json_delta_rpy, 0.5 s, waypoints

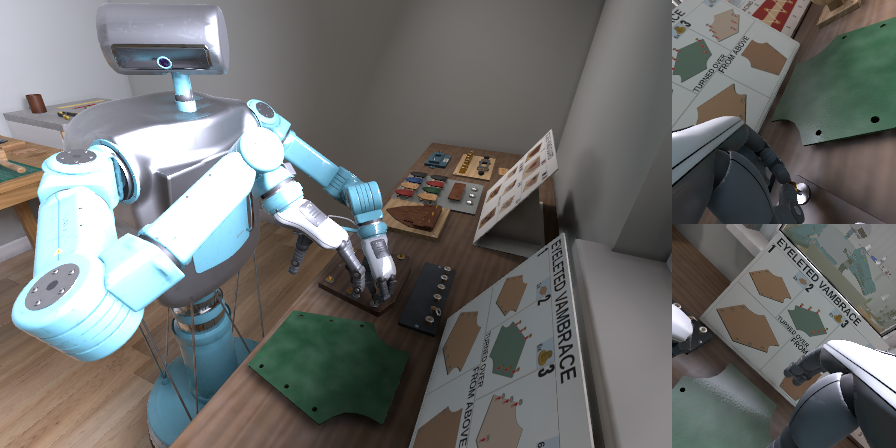R 499 -143 203, 1 0 -100, 100 0 1, 96, tips 15 -12 123, 21 106 124, 4 106 125. L 536 32 37, 0 0 -100, -77 64 0, 0, tips 18 -35 106, 19 -54 109, 7 -44 67. Base. Camera 719 -563 569, -37 79 -49, 90 44 1

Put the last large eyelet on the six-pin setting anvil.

{"right": {"position": {"x": -0.1, "y": 0.1, "z": -0.1}, "thumb": {"thumb_x": 0.0, "thumb_y": 0.1, "thumb_z": 0.0}}, "left": {"position": {"x": -0.7, "y": -0.8, "z": -9.2}, "rotation": {"roll": 0.0, "pitch": 0.0, "yaw": -0.1}, "thumb": {"thumb_x": 0.3, "thumb_y": -3.0, "thumb_z": -1.3}, "index": {"index_x": 0.5, "index_y": 2.9, "index_z": -1.4}, "middle": {"middle_x": 0.0, "middle_y": -0.1, "middle_z": 0.5}}, "base": {"forward": 0.0, "left": 0.1, "turn_left": 0.0}}
